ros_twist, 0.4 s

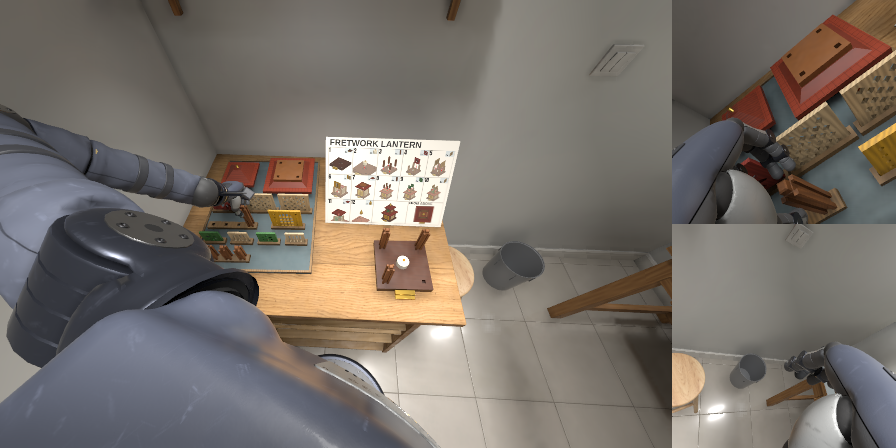R 530 -289 531, 0 0 -100, 100 0 0, 96, tips 15 -12 123, 21 106 124, 4 106 125, -13 107 122, -28 104 102. L 341 575 122, 0 0 -100, -83 -56 0, 36, tips 15 -21 124, 24 -72 125, 7 -72 125, -10 -40 66, -21 -40 59. Base. Head 35 56. Camera 108 41 766, 46 32 -83, 58 -82 0

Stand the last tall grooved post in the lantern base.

right_twist: {linear: {x: 0.000, y: 0.000, z: 0.000}, angular: {x: 0.00, y: 0.00, z: 0.00}}
right_gripper: {position: 0.096}
right_thumb: {thumb_x: 0.000, thumb_y: 0.000, thumb_z: 0.000}
right_index: {index_x: 0.000, index_y: 0.000, index_z: 0.000}
right_middle: {middle_x: 0.000, middle_y: 0.000, middle_z: 0.000}
right_ring: {ring_x: 0.000, ring_y: 0.000, ring_z: 0.000}
right_little: {little_x: 0.000, little_y: 0.000, little_z: 0.000}
left_twist: {linear: {x: 0.001, y: 0.001, z: -0.036}, angular: {x: 0.00, y: 0.00, z: 0.00}}
left_gripper: {position: 0.036}
left_thumb: {thumb_x: 0.000, thumb_y: 0.000, thumb_z: 0.000}
left_index: {index_x: 0.000, index_y: 0.000, index_z: 0.000}
left_middle: {middle_x: 0.000, middle_y: 0.000, middle_z: 0.000}
left_ring: {ring_x: 0.000, ring_y: 0.000, ring_z: 0.000}
left_little: {little_x: 0.000, little_y: 0.000, little_z: 0.000}
cmd_vel: {linear: {x: 0.000, y: 0.000}, angular: {z: 0.000}}
head: {pan: 0.00, tilt: 0.00}
